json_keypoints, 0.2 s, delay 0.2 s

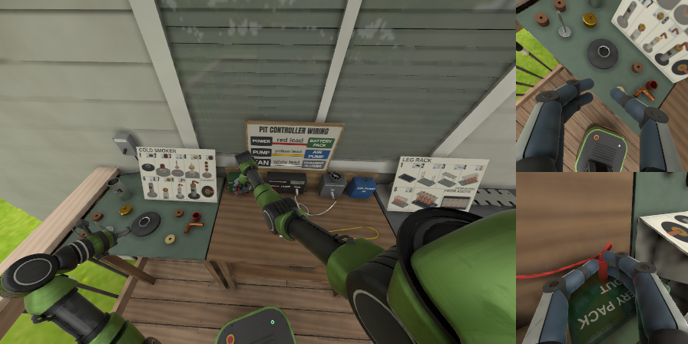R 716 -97 51, 14 46 -88, 31 82 48, 6, tips 0 -12 145, 12 9 147, -12 12 146. L 497 370 231, 57 8 -82, 30 -95 12, 23, tips 0 20 145, 12 -20 147, -12 -20 147. Base. Head -17 46. Camera 108 -22 825, 66 -21 -72, -30 -95 0
{"right": {"points": [698.7, -152.0, 156.1, 711.8, -107.8, 44.6, 719.6, -86.7, 56.8], "thumb": [0.0, -12.0, 144.7], "index": [11.5, 8.9, 147.1], "middle": [-11.5, 12.5, 146.0]}, "left": {"points": [427.8, 359.8, 329.1, 503.2, 349.2, 233.8, 490.1, 390.0, 228.7], "thumb": [0.0, 20.4, 145.1], "index": [11.5, -19.8, 146.6], "middle": [-11.5, -19.8, 146.6]}, "base": [0.0, 0.0, 0.000], "head": [-0.302, 0.801]}

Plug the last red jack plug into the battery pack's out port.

{"right": {"points": [707.7, -154.8, 157.4, 723.0, -108.6, 47.3, 729.0, -92.1, 56.8], "thumb": [0.0, 16.2, 128.7], "index": [11.5, -15.1, 134.3], "middle": [-11.5, -8.3, 136.2]}, "left": {"points": [428.7, 359.7, 328.7, 504.0, 349.1, 233.4, 490.9, 389.9, 228.3], "thumb": [0.0, 20.7, 145.2], "index": [11.5, -20.0, 146.1], "middle": [-11.5, -20.0, 146.1]}, "base": [-0.2, 0.0, 0.000]}
